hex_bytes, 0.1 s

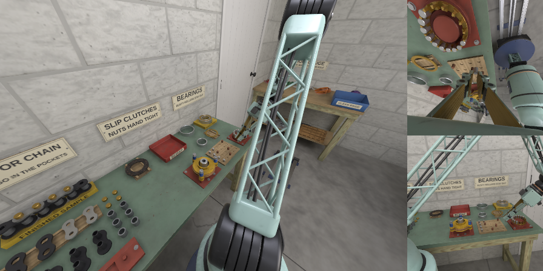R 244 567 724, -57 76 -31, 47 -1 -88, 13. Base. Camera 670, 0 61 79, 100 0 0

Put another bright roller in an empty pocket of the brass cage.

8C0799765800800800F2E800800800
